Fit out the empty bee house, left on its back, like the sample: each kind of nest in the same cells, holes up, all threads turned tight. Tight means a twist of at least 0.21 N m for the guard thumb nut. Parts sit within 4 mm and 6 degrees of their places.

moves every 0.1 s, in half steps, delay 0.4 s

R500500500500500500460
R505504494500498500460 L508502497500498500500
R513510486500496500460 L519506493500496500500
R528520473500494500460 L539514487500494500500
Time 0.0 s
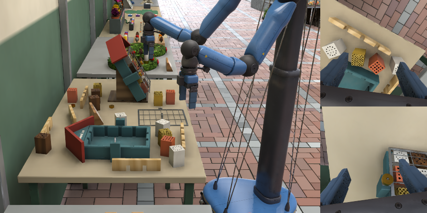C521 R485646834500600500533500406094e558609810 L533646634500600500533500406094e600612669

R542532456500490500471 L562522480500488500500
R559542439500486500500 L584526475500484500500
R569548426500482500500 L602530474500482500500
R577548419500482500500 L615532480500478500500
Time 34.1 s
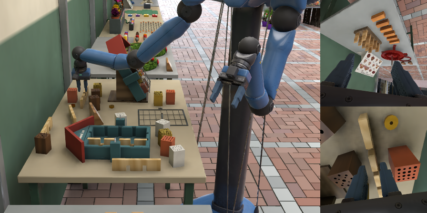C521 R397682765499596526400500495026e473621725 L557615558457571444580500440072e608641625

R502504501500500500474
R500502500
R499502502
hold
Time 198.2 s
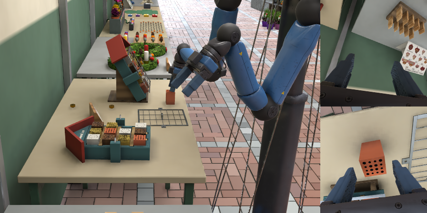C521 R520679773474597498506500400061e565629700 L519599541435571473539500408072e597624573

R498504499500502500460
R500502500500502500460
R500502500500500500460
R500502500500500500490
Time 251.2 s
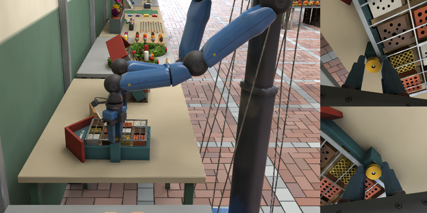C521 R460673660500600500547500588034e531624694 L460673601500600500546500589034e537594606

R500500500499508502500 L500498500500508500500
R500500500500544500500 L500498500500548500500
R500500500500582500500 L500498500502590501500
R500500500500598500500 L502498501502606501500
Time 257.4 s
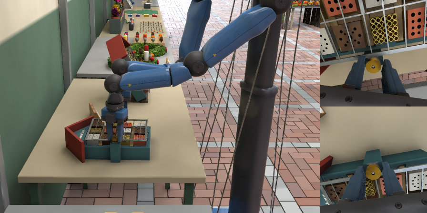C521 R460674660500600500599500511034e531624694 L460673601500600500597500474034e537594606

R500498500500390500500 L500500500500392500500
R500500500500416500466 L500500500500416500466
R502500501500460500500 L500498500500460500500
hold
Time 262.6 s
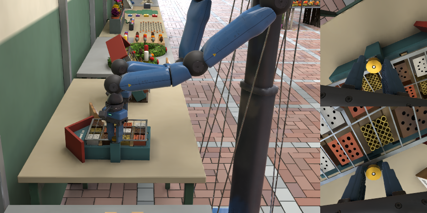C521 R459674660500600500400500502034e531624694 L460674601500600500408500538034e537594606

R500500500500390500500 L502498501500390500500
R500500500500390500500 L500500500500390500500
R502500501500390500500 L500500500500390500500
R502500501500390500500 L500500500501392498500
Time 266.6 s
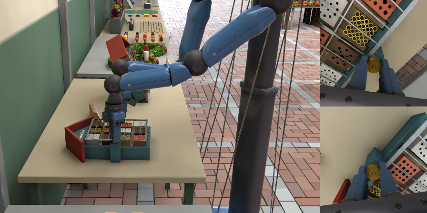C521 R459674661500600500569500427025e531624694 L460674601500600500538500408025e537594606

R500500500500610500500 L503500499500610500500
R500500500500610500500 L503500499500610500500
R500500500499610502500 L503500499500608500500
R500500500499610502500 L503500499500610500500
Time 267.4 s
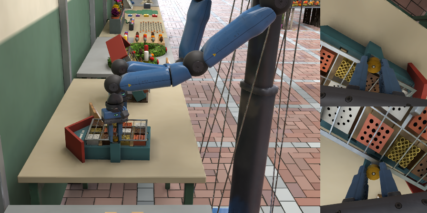C521 R459674660500600500420500440025e531624694 L460674601500600500404500473025e537594606

R500500500500610500500 L501500498500610500500
R500500500500602500500 L501500498500602500500
R500500500500562500500 L501500498500562500500
R500500500500522500500 L500500500500520500500
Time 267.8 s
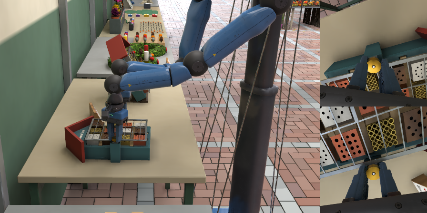C521 R459674660500600500402500520025e531624694 L460674601500600500416500554025e537594606

hold
hold
R500500500500498500510 L500500500500500500510
R500500500500498500509 L500500500500500500509
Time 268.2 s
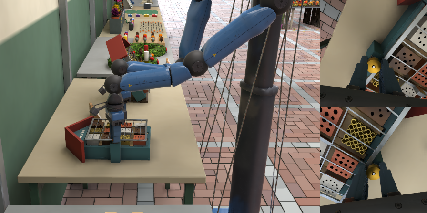C521 R459674660500600500431500572025e531624694 L460674601500600500461500592025e537594606

hold
hold
hold
hold
R502498501500494500500 L500498500500494500500
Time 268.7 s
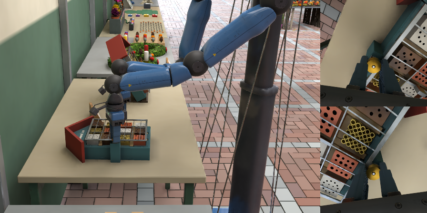C521 R459674660500600500430500572025e531624694 L460674601500600500461500592025e537594606

R502498501500454500500 L502498501500460500500
R500500500500412500500 L502498501500424500500
R500500500500394500500 L500500500500410500500
R500500500500390500500 L500500500500406500500
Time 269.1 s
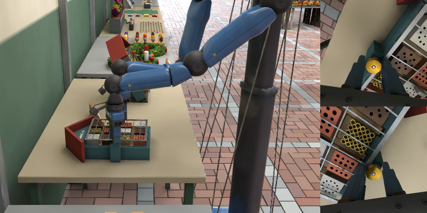C521 R459674660500600500430500571034e531624694 L460674601500600500460500592034e537594606

R500500500500390500500 L500498500500406500500
R500498500500390500500 L500500500500406500500
R502498501500390500500 L500500500500406500500
R503500499500390500500 L502498501500406500500
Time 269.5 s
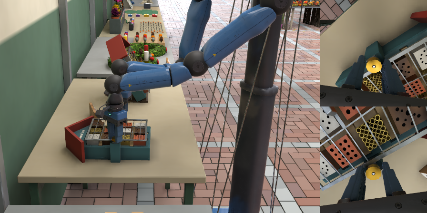C521 R459674661500600500401500513034e531624694 L460674601500600500417500556034e537594606

R501500498500392500500 L502498501500406500500
R500500500500392500500 L500500500500406500500
R499500502500390500500 L500500500500408500500
R500500500500390500500 L500500500500406500500
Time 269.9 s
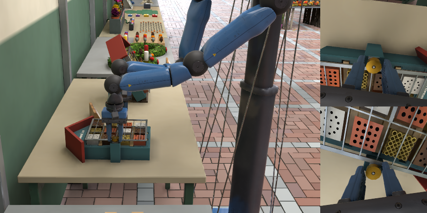C521 R459674661500600500425500434034e531624694 L460674601500600500401500487034e537594606

R500498500500390500500 L500500500501406498500
R502498501500390500500 L500498500500406500500
R502500501500392500500 L501498498500406500500
R500500500500390500500 L502500501500408500500
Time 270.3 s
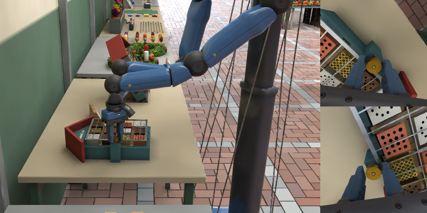C521 R459674660500600500488500401034e531624694 L460674601500600500428500431034e537594606

R500500500500390500500 L500498500500408500500
R500500500500390500500 L502500501500406500500
R500500500500390500500 L500500500500406500500
R500498500500392500500 L500500500500406500500
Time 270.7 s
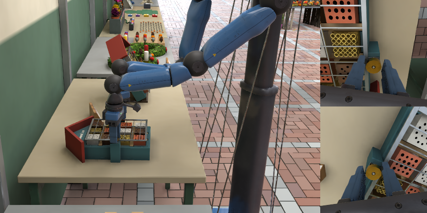C521 R460674660500600500574500433034e531624694 L460674601500600500501500400034e537594606

R500498500502390501500 L500498500500406500500
R500498500499390502500 L502500501500406500500
R502500501500390500500 L502500501500406500500
R502500501500390500500 L500500500500406500500
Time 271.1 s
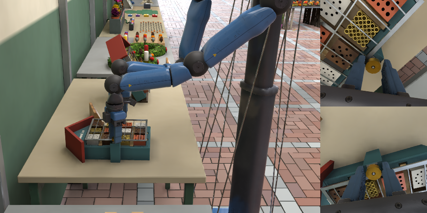C521 R459674660500600500600500501034e531624694 L460674601500600500560500420034e537594606

R500500500500390500500 L500498500500406500500
R500500500500400500466 L500498500500414500466
R500498500500438500500 L500500500500446500500
R500498500
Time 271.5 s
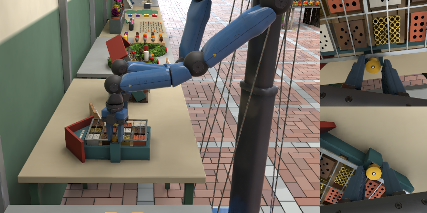C521 R459674661500600500566500575034e531624694 L460674601500600500598500480034e537594606

hold
R500500500500500500500
hold
R500500500500508500500 L502500501500508500500
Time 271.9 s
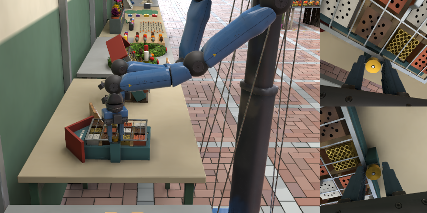C521 R459674661500600500503500600033e531624694 L460674601500600500592500538032e537594606

R500500500500546500500 L502500501500542500500
R500500500500588500500 L502500501500580500500
R500500500500606500500 L502500501500598500500
R500500500500610500500 L502500501500600500500
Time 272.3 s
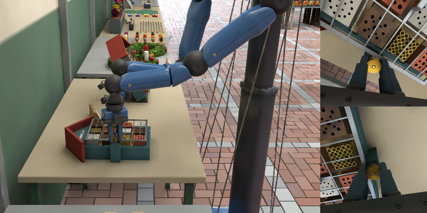C521 R459674660500600500504500600025e531624694 L460674601500600500593500537025e537594606

R500500500500610500500 L502500501500600500500
R500500500500610500500 L502500501500600500500
R500500500500610500500 L502500501500600500500
R500500500500610500500 L502500501500602500500
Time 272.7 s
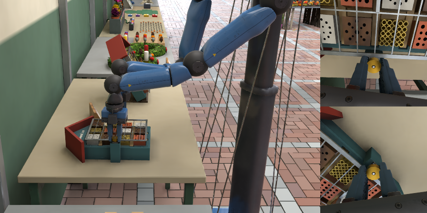C521 R459674660500600500563500577025e531624694 L460674601500600500598500480025e537594606

R500500500500610500500 L502500501500602500500
R500500500500610500500 L502500501500600500500
R500500500500610500500 L502500501500600500500
R500500500500608500500 L503500499500600500500
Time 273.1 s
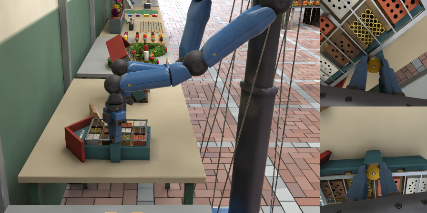C521 R459674661500600500600500504025e531624694 L460674601500600500557500418025e537594606

R500500500500608500500 L503500499500600500500
R500500500500610500500 L503500499500600500500
R500500500500610500500 L503500499500602500500
R500500500500610500500 L503500499500602500500
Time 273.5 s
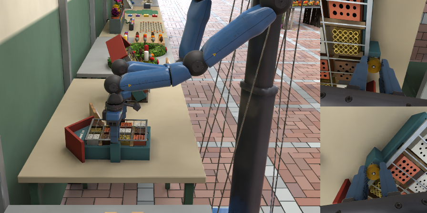C521 R459674660500600500569500427025e532624694 L460674601500600500483500401025e537594606

R500500500500610500500 L503500499500600500500
R500500500500610500500 L503500499500600500500
R500500500500610500500 L503500499500602500500
R500500500500604500500 L503500499500596500500
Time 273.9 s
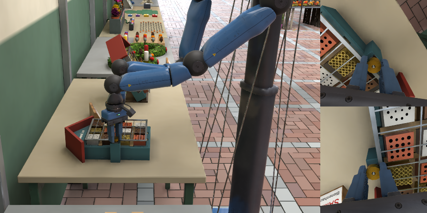C521 R459674660500600500492500400025e532624694 L460674601500600500419500441025e537594606

R500500500500566500500 L502500501501562498500
hold
L502500501500506500500
R500500500500504500500
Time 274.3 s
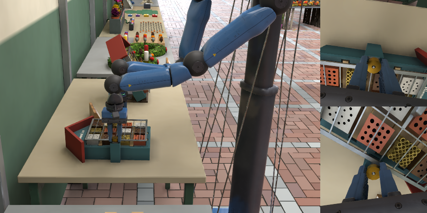C521 R459674661500600500416500446026e531624694 L460674601500600500402500519027e537594606

hold
hold
R500500500500502500511 L503500499500502500511
hold
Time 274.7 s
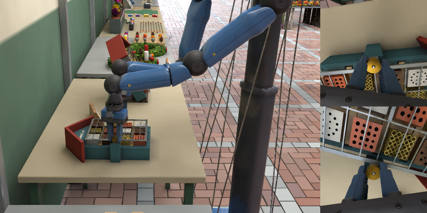C521 R459674661500600500411500454026e531624694 L460674601500600500404500528027e537594606

hold
hold
L500498500
hold
R502496501 L500496500
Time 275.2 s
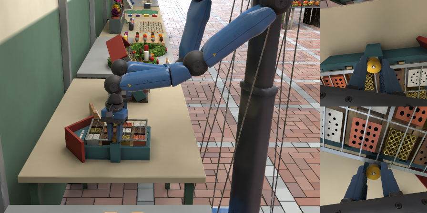C521 R459674661500600500411500455037e531624694 L460674601500600500404500529037e537594606

R502488501 L500488500
R502476505499496502533 L502478501
R502462521499484506500 L508460502502496501500
R504454539501470512500 L517446501501490503532
R506452562501452516500 L535444501502482505500
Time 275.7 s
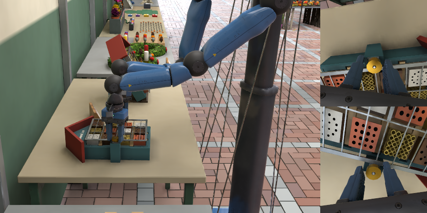C521 R459674661500600500411500455037e531624694 L460674601500600500404500529038e537594606

R506454582503438521500 L554446503505472509500
R506454591503430526500 L573456503506462511500
R508454592503426526500 L589470504507454514500
R509456586503430523500 L600478502509448515500
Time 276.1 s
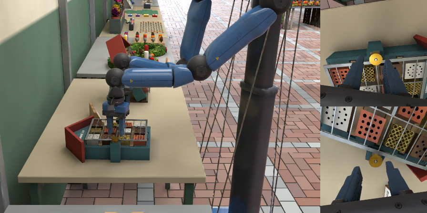C521 R460667665495600500417496444054e534624696 L462666601499600501403499526038e542599607

R508462574503440521500 L605480502509444515500
R503470554503454517500 L607482501509442518500
R501480536502470510500 L606482500509442518500
R502490521502484505500 L598484499509446515500
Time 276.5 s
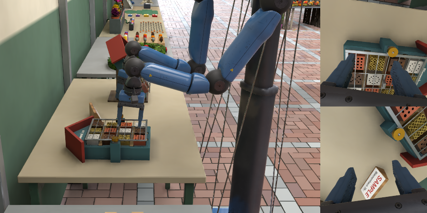C521 R461655687477597493464485408070e550626703 L480655602487599503401487493070e568617607

L584486499508454512500
L564490501505466509500
L539494501504478506500
L520496500503488503500
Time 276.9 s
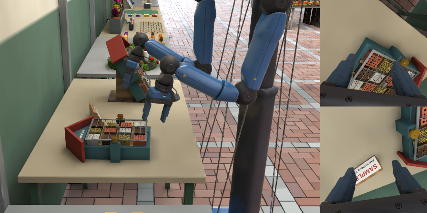C521 R462649698469594485495483402070e554625702 L503651602472596502416477452070e596625610

L505498498
hold
hold
hold
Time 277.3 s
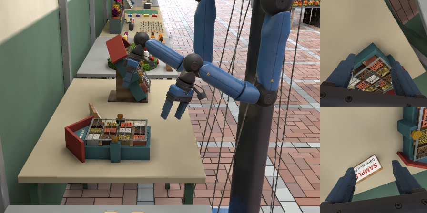C521 R463649698469594486497484401070e554625702 L516648602466594498431474433070e609625612

hold
hold
hold
hold
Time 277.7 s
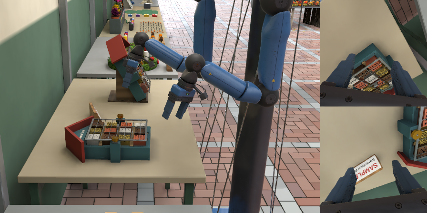C521 R462649698469594486496484401070e554625702 L516648602466594498431474432070e609625612

hold
hold
hold
hold
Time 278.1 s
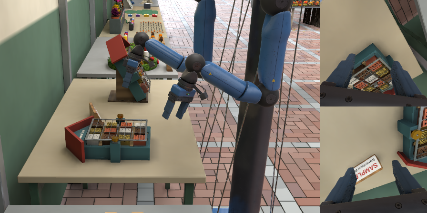C521 R462649698469594486496484401070e554625702 L516648602466594498431474432070e609625612

hold
hold
hold
hold
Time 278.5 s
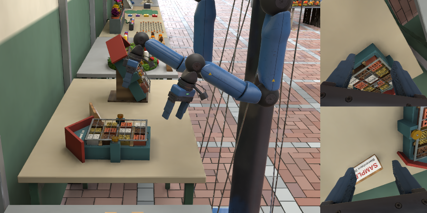C521 R462649698469594486496484401070e554625702 L516648602466594498431474432070e609625612

done
